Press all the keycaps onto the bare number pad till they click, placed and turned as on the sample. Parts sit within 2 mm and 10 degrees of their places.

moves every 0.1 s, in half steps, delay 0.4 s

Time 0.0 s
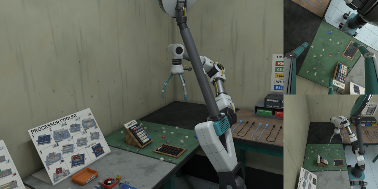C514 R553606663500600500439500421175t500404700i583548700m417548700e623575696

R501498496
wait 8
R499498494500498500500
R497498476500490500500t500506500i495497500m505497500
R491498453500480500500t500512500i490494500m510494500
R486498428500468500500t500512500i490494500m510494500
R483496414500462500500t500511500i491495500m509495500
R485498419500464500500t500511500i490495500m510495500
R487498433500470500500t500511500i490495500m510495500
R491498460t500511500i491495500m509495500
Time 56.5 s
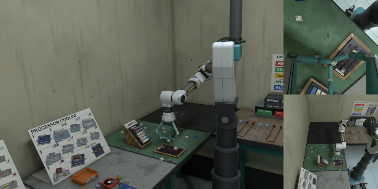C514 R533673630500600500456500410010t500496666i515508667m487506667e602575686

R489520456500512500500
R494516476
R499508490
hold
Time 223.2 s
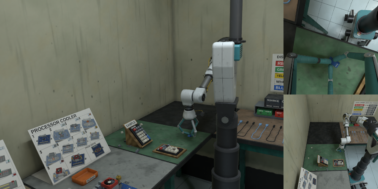C514 R571674648508599510424513436009t500496667i513506667m487506667e626559693

R483496472496540496500
R481496471496538496500e476504501
R483498470497538494500e475508499
R480498470497538494500
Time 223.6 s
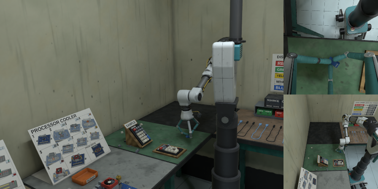C514 R568674644512599505411513457009t500496667i513506667m487506667e623561692

R480498470499538493500
R480496467499536493500
R480496467499536493500
R479498465499534493500
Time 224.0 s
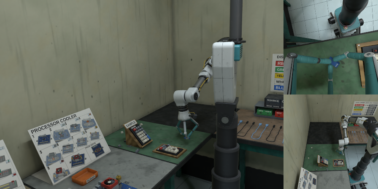C514 R564674638516599498403516482009t500496667i513506667m487506667e617564692

R479498465499534493500
R477498461499534493500
R476498460499534493500
R477498458499532490500
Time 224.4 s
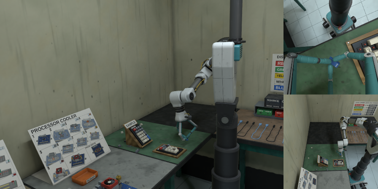C514 R561674633519598494402519501009t500496667i513506667m487506667e613567691

R476498460500530492500
R476498460500530492500
R475498458500532492500e468514489
R475500458500532492500
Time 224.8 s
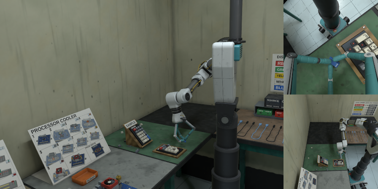C514 R557674626522597489405524522009t500496667i513506667m487506667e607571689

R475500458500532489500
R477502461500528489500
R479504465500524492500
R488504476502516496500
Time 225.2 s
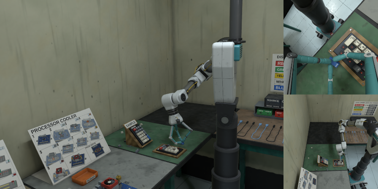C514 R553673619525596485413529539009t500496667i513506667m487506667e601574687

hold
hold
R501498499500500500500
hold
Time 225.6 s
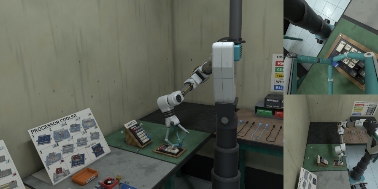C514 R549674612528594481423534553009t500496667i513506667m487506667e595578684

hold
hold
R499502499500502500500
R499504499500504500500
R499508499
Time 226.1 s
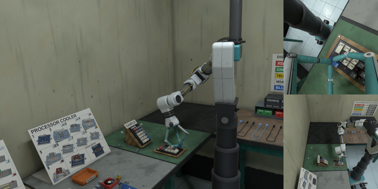C514 R549674612528594480424534555009t500496667i513506667m487506667e594579683

R501506499
R501506499
R500504497
R500502497
Ri497500499
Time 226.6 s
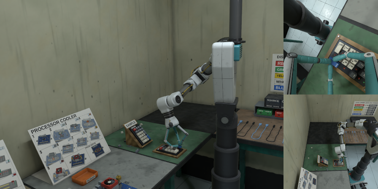C514 R548675612528594480425534556009t500496667i513506667m487506667e594579683

hold
hold
hold
Rt500497500i499501500m502500499
